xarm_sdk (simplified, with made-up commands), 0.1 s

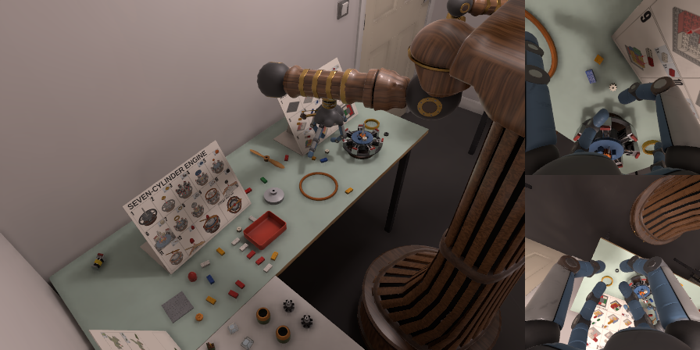R 435 -301 1116, 0 0 -100, 10 100 0, 43, tips 0 -32 179, 32 0 179, 0 31 179, -32 0 179. L 614 122 878, -1 0 -100, 94 35 -1, 31, tips 0 27 163, 144 0 159, 0 -23 163, -146 0 157. Base. Camera -408 981 1965, 64 -32 -70, -52 -85 -9
right.set_servo_cartesian([435.0, -301.1, 1116.1, -179.9, 0.0, 174.4])
right.set_gripper_position(188)
right.move_thumb(0.0, -31.6, 178.5)
right.move_index(31.7, 0.0, 178.8)
right.move_middle(0.0, 31.2, 178.7)
right.move_ring(-31.7, 0.0, 178.7)
left.set_servo_cartesian([614.0, 121.7, 877.5, -179.6, -0.1, 110.3])
left.set_gripper_position(133)
left.move_thumb(0.0, 27.0, 162.9)
left.move_index(144.1, -0.2, 159.3)
left.move_middle(-0.1, -23.2, 162.8)
left.move_ring(-145.8, -0.4, 157.3)
base.move(0.0, 0.0, 0.0)

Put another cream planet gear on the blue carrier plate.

right.set_servo_cartesian([435.0, -301.2, 1116.1, -179.8, 0.1, 174.4])
right.set_gripper_position(187)
right.move_thumb(0.0, -32.3, 178.8)
right.move_index(32.1, 0.0, 178.9)
right.move_middle(0.0, 31.5, 178.9)
right.move_ring(-32.1, 0.0, 178.9)
left.set_servo_cartesian([614.0, 121.8, 865.9, -179.9, -0.1, 110.4])
left.set_gripper_position(117)
left.move_thumb(0.0, 23.0, 162.9)
left.move_index(146.4, -0.2, 157.7)
left.move_middle(-0.1, -23.6, 162.5)
left.move_ring(-145.8, -0.4, 157.2)
base.move(0.1, 0.0, 0.0)
